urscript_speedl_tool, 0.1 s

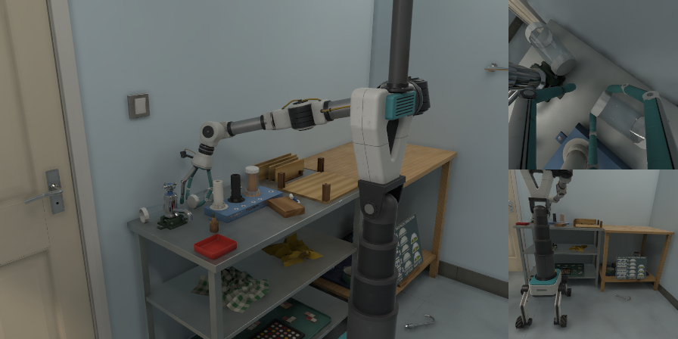R -263 650 1646, -32 94 -10, 54 27 79, 70, tips 0 -46 199, 33 19 199, -34 19 200. Base. Camera 1506, 0 30 95, 100 1 0

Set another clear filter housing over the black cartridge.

speedl(in_tool([-0.001, 0.014, -0.081, -0.04, 0.00, 0.19]), a=5)
rq_move(175)
set_thumb([0.000, 0.000, 0.000])
set_index([0.000, 0.000, 0.000])
set_middle([0.000, 0.000, 0.000])
set_base([0.000, 0.000, 0.00])
